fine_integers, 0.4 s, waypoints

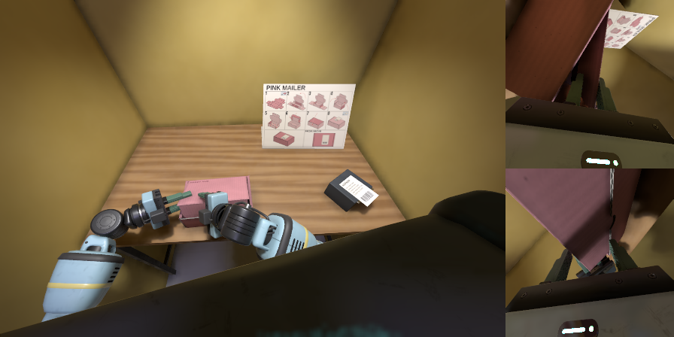R 426 72 119, 64 48 -60, -72 11 -68, 68. L 474 119 112, 28 -94 -18, 34 -8 94, 24. Base. Camera 146 -19 605, 62 -16 -77, -24 -97 0
42633,7165,11895,-16402,14920,-2092,6756,47413,11883,11165,16780,5087,-134,2399,0,0,0

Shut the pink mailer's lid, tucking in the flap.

41119,7365,10915,-16965,17275,1166,7956,47592,17209,11874,16782,5096,-126,2356,-4,-4,2
